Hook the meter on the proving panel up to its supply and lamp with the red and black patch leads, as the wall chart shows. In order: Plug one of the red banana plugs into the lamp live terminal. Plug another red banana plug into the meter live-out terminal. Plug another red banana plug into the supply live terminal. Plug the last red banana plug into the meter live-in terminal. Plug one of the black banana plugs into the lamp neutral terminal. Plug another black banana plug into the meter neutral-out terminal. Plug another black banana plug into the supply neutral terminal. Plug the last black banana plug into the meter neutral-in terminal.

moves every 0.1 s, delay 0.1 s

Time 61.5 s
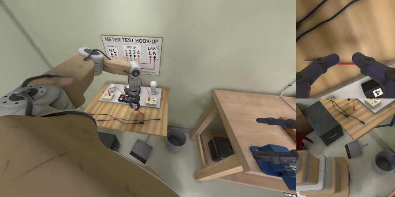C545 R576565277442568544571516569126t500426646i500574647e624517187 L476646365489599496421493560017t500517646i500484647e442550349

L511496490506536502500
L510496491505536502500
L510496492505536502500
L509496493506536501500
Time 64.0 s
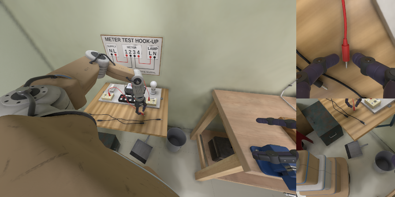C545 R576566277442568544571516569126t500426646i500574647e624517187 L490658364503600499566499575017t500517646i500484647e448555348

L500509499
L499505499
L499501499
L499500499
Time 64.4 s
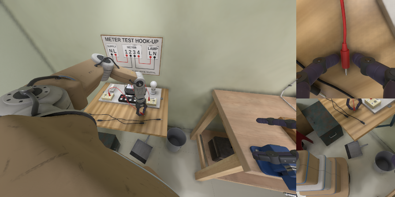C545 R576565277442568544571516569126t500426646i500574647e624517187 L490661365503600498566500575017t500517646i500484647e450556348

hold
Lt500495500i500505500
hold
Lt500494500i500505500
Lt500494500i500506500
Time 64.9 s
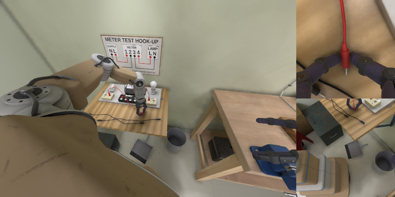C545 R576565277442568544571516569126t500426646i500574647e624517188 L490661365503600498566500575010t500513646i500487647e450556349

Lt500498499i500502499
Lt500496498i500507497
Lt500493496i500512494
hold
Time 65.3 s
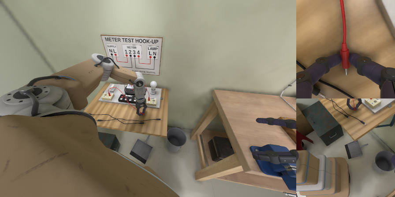C545 R576565277442568544571516569126t500426646i500574647e624517188 L490661365503600498566500575008t500512646i500488647e450556349

Lt500492497
Li500511496
hold
hold
L495490499500498500500
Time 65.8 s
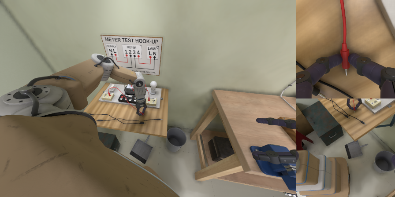C545 R576565277442568544571516569126t500426646i500574647e624517187 L490661365503600498566499575006t500511646i500488646e450556348

L489480500501497499500
L480473503502494498500e474481501
L471474505503492497500
L463476508504489497500
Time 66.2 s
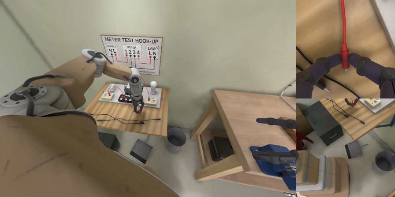C545 R576565277442568544571516569126t500426646i500574647e624517187 L483652366505600501560496580006t500511646i500488646e438550348

L457479511505487497500
L453482515505486496500
L452486517506486496500
L454489519506486497500
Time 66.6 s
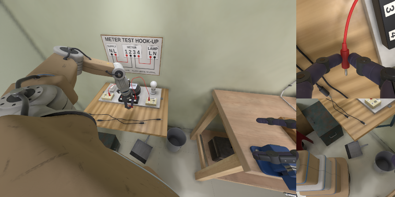C545 R576565277442568544571516569126t500426646i500574647e624517187 L465646373510599510544486589006t500511646i500488646e418547342

L457491522507485498500
L463494523506486498500
L469497524506488498500
L476501525506490499500
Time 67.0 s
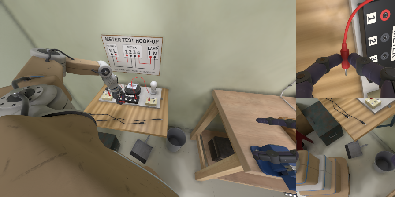C545 R576565277442568544571516569126t500426646i500574647e624517188 L451643381510598519527479594006t500511646i500488646e410546337

L484505523505491499500
L492508519503494500500
L497509514502496500500
L500506507
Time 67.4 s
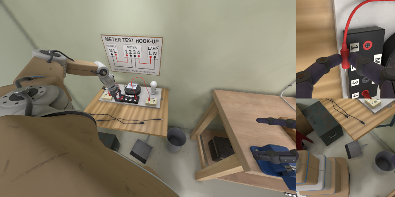C545 R576565277442568544571516569126t500426646i500574647e624517187 L445647392509596525516474595006t500511646i500488646e411548337

hold
L500498499
hold
hold
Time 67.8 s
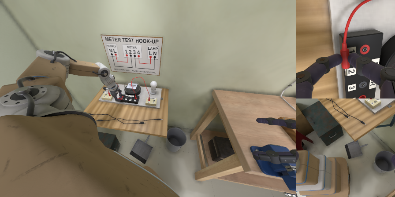C545 R576565277442568544571516569126t500426646i500574647e624517187 L445648392509596526516473595006t500511646i500488646e412548338

hold
L501502499501500502500
L500506500502500503500
L500509500
L499510499
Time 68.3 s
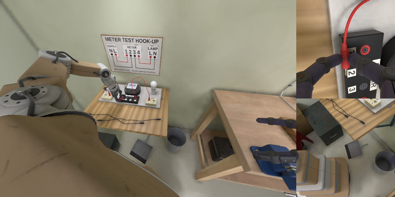C545 R576565277442568544571516569126t500426646i500574647e624517187 L445650393506596527516472595006t500511646i500488646e413549339

L500507498
hold
Li500508497
hold
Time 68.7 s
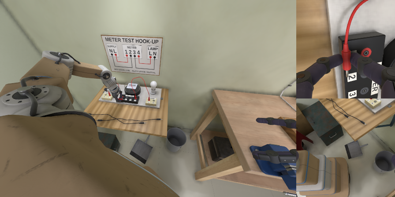C545 R576565277442568544571516569126t500426646i500574647e624517188 L445651394506596528516471594007t500513646i500489645e414550340

hold
L499492498t500488495i500512496
L499480497499501502500t500480490i500523489
L501474496502505507500t500473485i500535479
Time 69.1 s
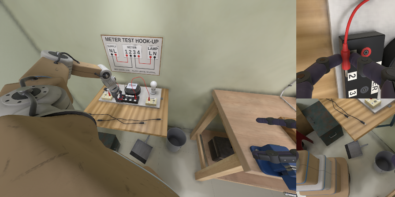C545 R576565277442568544571516569126t500426646i500574647e624517188 L445649393506596528517472594007t500512646i500488646e413549339

L502476493505510514500i500536478
L503483493508515518500t500475486e511494507
L504490495510519520500
L504496498513521520500
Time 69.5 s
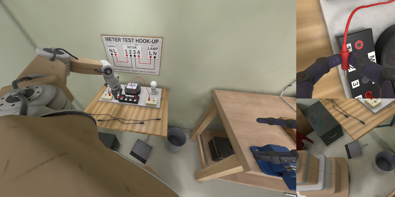C545 R576565277442568544571516569126t500426646i500574647e624517188 L445641391493593536537469588005t500510645i500488646e413546339

L503498500514521519500
L503499504515520519500
L503498507516520519500
L503497509517519519500e509512504
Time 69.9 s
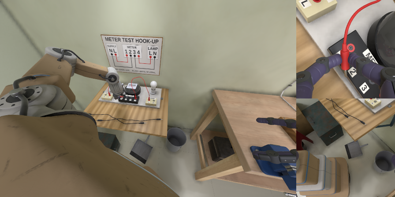C545 R576565277442568544571516569126t500426646i500574647e624517188 L446641393482580557569469565005t500510645i500488646e417547341

L502496510518517519500e512511505
L502495510520514520500e522512508
L502494510521511520500
L501494507522509520500
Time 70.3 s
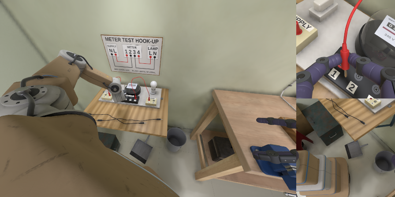C545 R576565277442568544571516569126t500426646i500574647e624517188 L447639399478557579589478541005t500510645i500488646e423551343

L500493504523507520500
L500494500522505518500
L499496498520503516500
L498498497518503513500
